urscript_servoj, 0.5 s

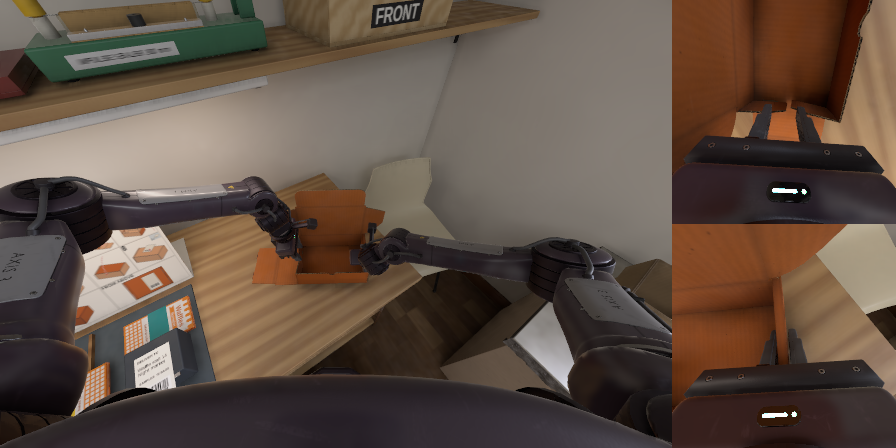R joints 60 34 -97 93 -37 -50 125, 527 -99 26, 55 0 -84, 1 -100 1, 13. L joints 84 35 -111 90 -54 -3 54, 510 122 78, 11 -18 -98, -99 -2 -10, 35. Torso joints 803. Base. Head 0 52. Camera 125 -1 708, 62 0 -78, 0 -100 0
servoj([1.0411, 0.5988, -1.6891, 1.6285, -0.6459, -0.8785, 2.1859]) # right
rq_move(225) # right
servoj([1.4748, 0.6090, -1.9352, 1.5661, -0.9449, -0.0599, 0.9511]) # left
rq_move(174) # left
set_torso([0.803])
set_base([0.000, 0.000, 0.0000])
set_head([-0.0010, 0.8997])

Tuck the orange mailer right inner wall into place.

servoj([1.0304, 0.5362, -1.7113, 1.5542, -0.6816, -0.9305, 2.1789]) # right
rq_move(255) # right
servoj([1.4602, 0.5939, -1.9434, 1.5361, -0.9362, -0.0538, 0.9393]) # left
set_torso([0.802])
set_base([0.000, 0.000, -0.0003])
